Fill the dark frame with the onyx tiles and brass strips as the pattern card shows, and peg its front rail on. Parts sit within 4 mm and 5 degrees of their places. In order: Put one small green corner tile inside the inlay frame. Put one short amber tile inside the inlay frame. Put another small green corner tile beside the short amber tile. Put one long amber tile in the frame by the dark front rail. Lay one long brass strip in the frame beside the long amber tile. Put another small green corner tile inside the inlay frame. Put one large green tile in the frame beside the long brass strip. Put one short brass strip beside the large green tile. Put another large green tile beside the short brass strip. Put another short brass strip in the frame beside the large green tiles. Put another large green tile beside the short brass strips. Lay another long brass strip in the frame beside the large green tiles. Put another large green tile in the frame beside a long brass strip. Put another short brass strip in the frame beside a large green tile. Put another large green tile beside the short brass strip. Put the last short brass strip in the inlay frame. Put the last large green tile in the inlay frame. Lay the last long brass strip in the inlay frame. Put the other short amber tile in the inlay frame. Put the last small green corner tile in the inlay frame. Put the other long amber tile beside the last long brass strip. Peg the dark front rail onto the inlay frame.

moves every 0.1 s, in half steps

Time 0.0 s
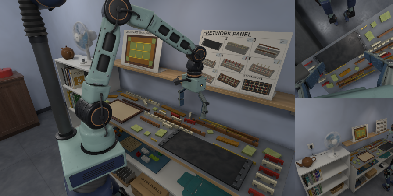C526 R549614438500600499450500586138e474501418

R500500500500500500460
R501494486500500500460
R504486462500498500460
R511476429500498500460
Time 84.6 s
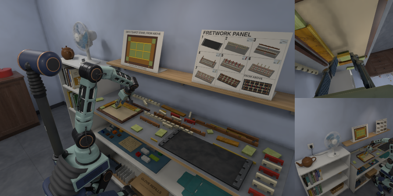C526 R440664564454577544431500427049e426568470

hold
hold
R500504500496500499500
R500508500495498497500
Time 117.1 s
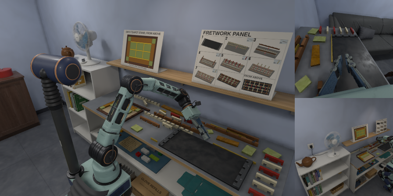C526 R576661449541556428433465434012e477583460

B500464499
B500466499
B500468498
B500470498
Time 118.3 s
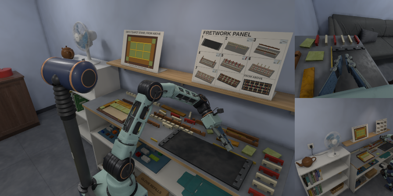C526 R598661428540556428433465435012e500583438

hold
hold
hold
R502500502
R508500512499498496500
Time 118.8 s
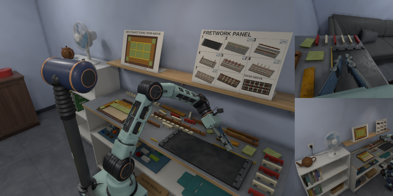C526 R597661429540556428433465435012e500583438

R513502525497496493500
R523508537
R528516543500498502500
R526516534501500504500
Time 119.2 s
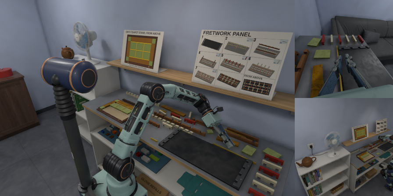C526 R602663436543555428433465434012e503588443

R517510524503500505500
R508504510
hold
R500500500
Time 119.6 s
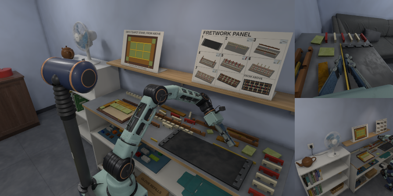C526 R604664439541557429434465434012e506591444

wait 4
R500498500
hold
hold
hold
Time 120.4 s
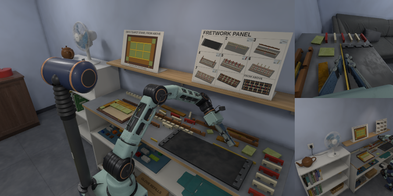C526 R604664439542557429434465434012e506591444

R502516498
R505532497
R502534498
R500526500
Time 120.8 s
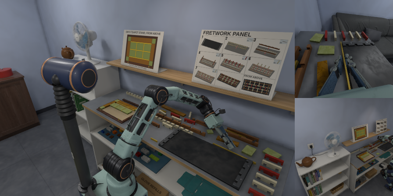C526 R605669439541557429434465434012e507592446

R500518500
R500512500
R500506500
hold
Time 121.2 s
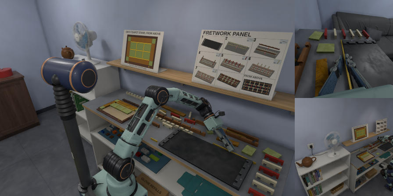C526 R605672439542557429434465434012e508593446

hold
R500500500500500500488
hold
hold
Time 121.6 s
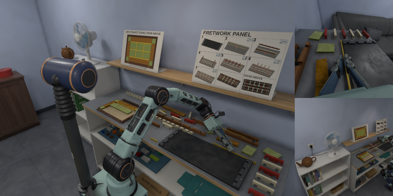C526 R605672439542557429434465434006e508593446

hold
hold
hold
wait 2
R500488500
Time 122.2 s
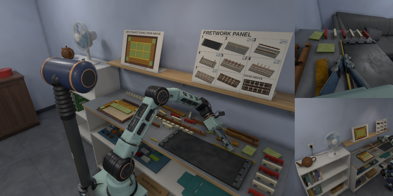C526 R605672439542556429434465434005e508593446

R500472500
R500458498
R496456499500500498500
R467462499509502488500
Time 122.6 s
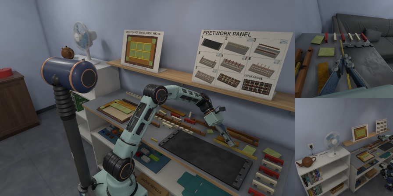C526 R604664439542557429433467433005e506590444

R437468499519504479500
R417470513527510477500
R410472530533520480500
R413472545534528485500
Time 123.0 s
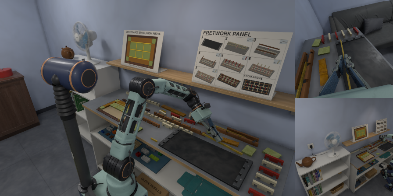C526 R586657443546563438423493436005e491578436

R419474555533532491500
R424474560532534494500
R426474560531536496500
R426474560531536496500
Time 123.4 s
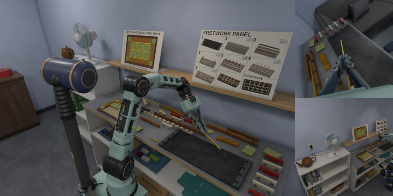C526 R569651456535576445410511458005e485575433

R426474562529538498500
R426474562529538500500
R426476558529538500500
R425474558527540499500
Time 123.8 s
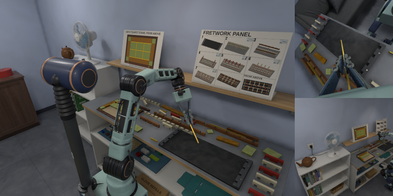C526 R553645469522586454403519489005e482573433

R425476558526542501500
R425478558526542503500
R425478556526542503500
R423480555525544505500
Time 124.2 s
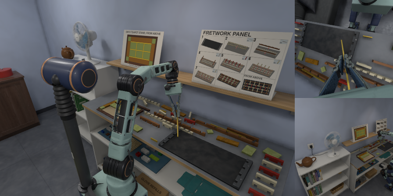C526 R537641481509594467404517524005e479573432

R423482553523544507500
R425486554523544509500
R423488553522546511500
R425492554520546510500
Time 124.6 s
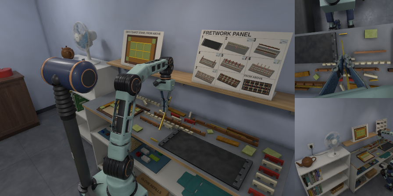C526 R520638493494598482418505557005e476571430

R425494554520546512500
R425498554519544514500
R424500551519544516500
R424504551517544518500
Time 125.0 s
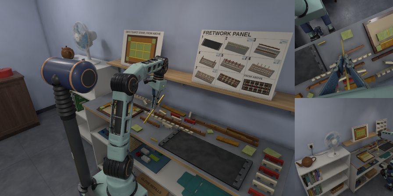C526 R506638503483599498438491578005e473570427

R424506551514546519500
R426510552514544521500
R423512553514544523500
R423516553512544523500
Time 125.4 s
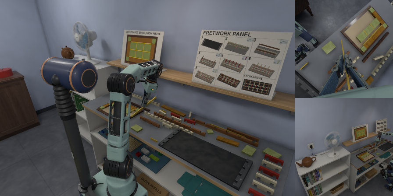C526 R487640516469593518476474593005e471568423

R426518552511542525500
R426522552509540524500
R426522552509538526500
R424526551508538528500
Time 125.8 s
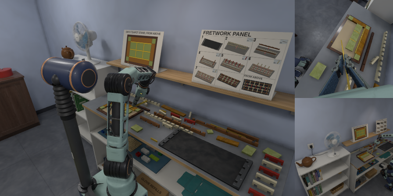C526 R472645526461586533506467594005e468567421

R424528551508538530500
R423530553506536532500
R425532554506536532500
R425534554505534534500
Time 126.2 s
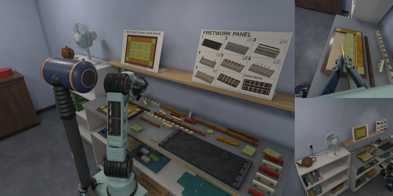C526 R453652539453573550543469585005e467568423

R424536551503532533500e490510530
R430542549502528529500e488512538
R440542541501522525500
R459536530500516518500
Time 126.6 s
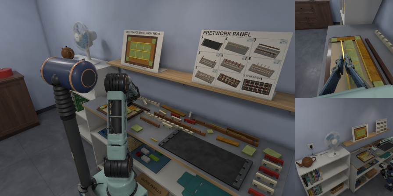C526 R439661549450562560564480574005e465570431

R474526519500510510500
R485512511501504504500
hold
R500500500
hold
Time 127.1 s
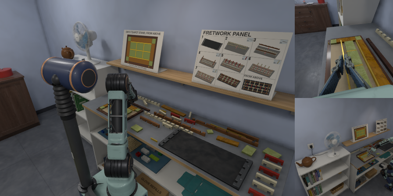C526 R436664551450560562567482572005e465572434

R500500500500500502500
R505502497494500509500
R507506495489500514500
R505512497492500511500
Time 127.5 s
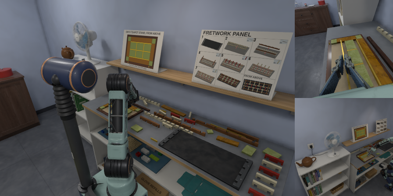C526 R437665551446560559568489572005e466572436

R502516500
R498518500
R498516502
R493510505
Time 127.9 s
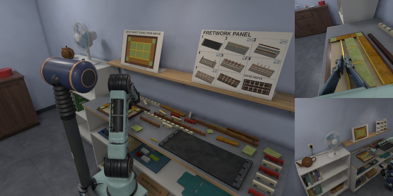C526 R437668551445560559568491572005e467574438

R490504508
R492502507
R500502502
hold
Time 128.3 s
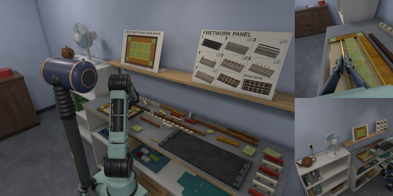C526 R436669552445560559568491572005e466574439

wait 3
R500502500
hold
hold
R500502500500500500510
R500502500500500500507
hold
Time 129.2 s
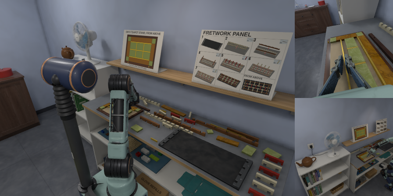C526 R436669552445560559568491572013e466574440

R498500500
R498496500
R500488500
R496486499491500494487
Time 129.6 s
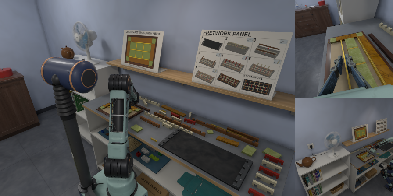C526 R436668552445560559568491572013e466574439

R488492498474500480500e460498496
R482496500464500468500
R479498502457502460500
R481500502450504457500
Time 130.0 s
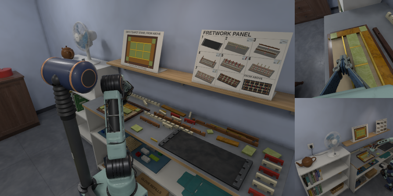C526 R432667552460582541567496574000e456575441

R481502502448504454500
R481506502452504455500
R486514499470504469500
R494524499488502487500
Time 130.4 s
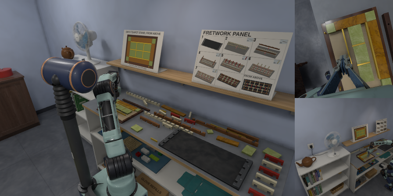C526 R428669552488599511568500573000e442588456

R504520503
R505514507
R508506510
R514502513
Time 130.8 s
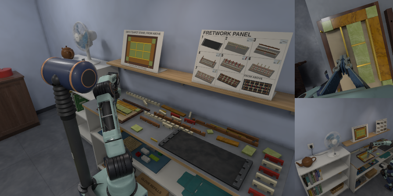C526 R429672553489599510568500573000e442590458

R515502515
R515502515
R513500515
R515500517
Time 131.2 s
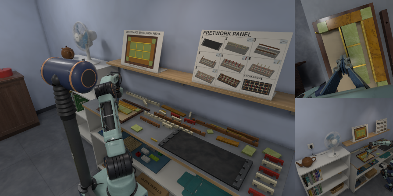C526 R433672556489599510568500573000e443592461

R515500517
R515500515
R512500513
R508500510
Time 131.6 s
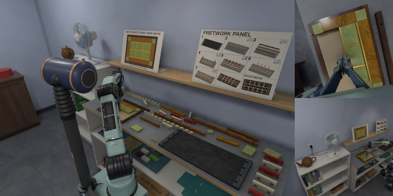C526 R436672559489599510568500573000e445595464

hold
hold
R498498500
R496496497
R497480495
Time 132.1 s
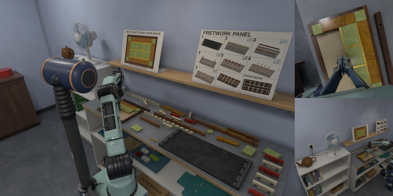C526 R435671559489599510568500573000e445595464

R501466494500498498540
R528462481501494496540
R558466465501490496540
R586470451501488494540
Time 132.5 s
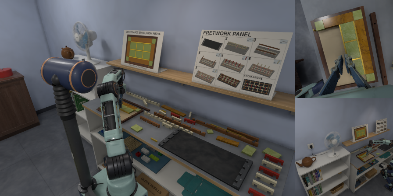C526 R442664555491599510565498576015e447590459

R600478443502484490540
R605486438502482488540
R605494438502482488533e524458446
R607496437502482488500
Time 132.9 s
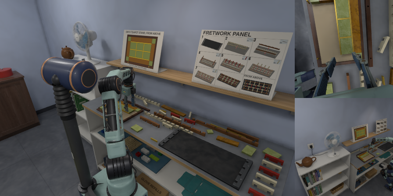C526 R464660542497599512554491583072e454578446

R605498438502482488500
R609498437501484488500
R607498437501484488500
R609498437501482488500
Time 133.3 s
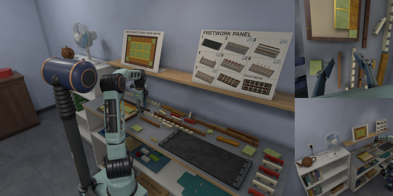C526 R488660528503599514542486590076e460572435

R607496437501482488500
R607498439501482488500
R605498438501482486500
R607498439501484486500
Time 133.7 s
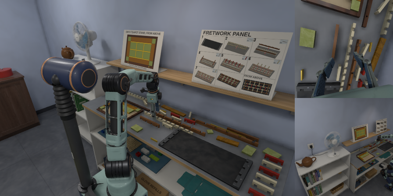C526 R512659514510598516527481594076e465568425

R605498438501484488500
R607498439499484487500
R605498440499484487500
R605500438499484485500
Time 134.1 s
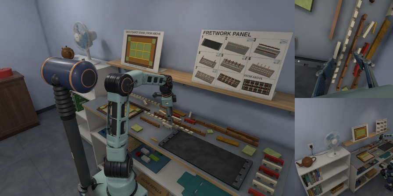C526 R535659500517597518513480597076e469567420

R607500437499482485500
R607500439499482487500
R607500439499484487500
R607500437499484485500
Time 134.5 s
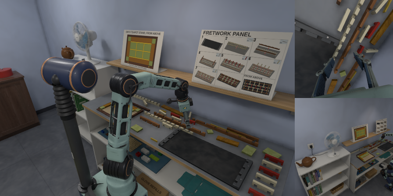C526 R559659485523595520498480598076e475568420

R605500440499484485500
R607500439499484485500
R609500437497484485500
R607502437497484485500
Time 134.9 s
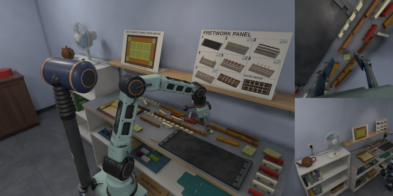C526 R583659471530593522484482597076e483570422

R605502440497484485500
R607500439497484483500
R607502439497484483500e560524505
R607504439497484485500e565528501
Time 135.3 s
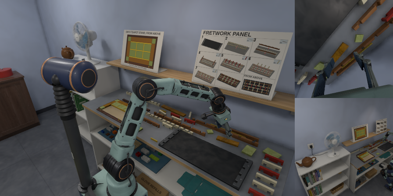C526 R603659459535590524471486595076e496575423

R607504437497484485500e571532492
R607502437497484485500
R605502440497486485500
R607504439495486483500
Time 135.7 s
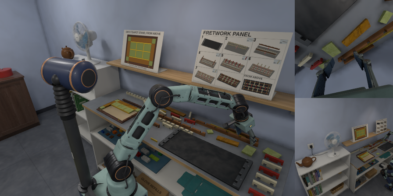C526 R629661443541587527457492590076e513583420

R606506441495486483500
R597512447499488485500
R584518452501490488500
R563518464500492490500
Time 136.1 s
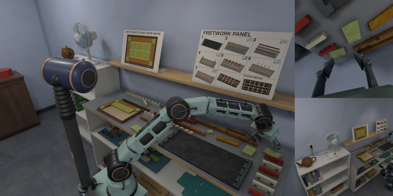C526 R650664430547583530448499585076e529596412

R541516480
R520510492501498496500
hold
hold
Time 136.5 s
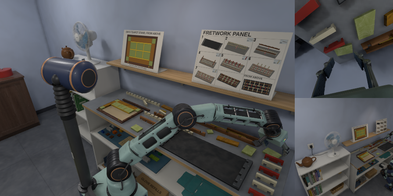C526 R656666427548582531446500584076e534601410

hold
hold
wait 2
R500500502
hold
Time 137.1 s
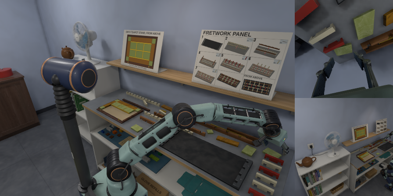C526 R655666428548582531446500584076e533600410

hold
hold
R497514504500504500500
R494528507500506500500
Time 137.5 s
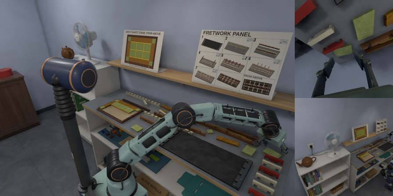C526 R655668428549582530448500585076e533600410

R497530505
R500526500
R500520500
R500514500
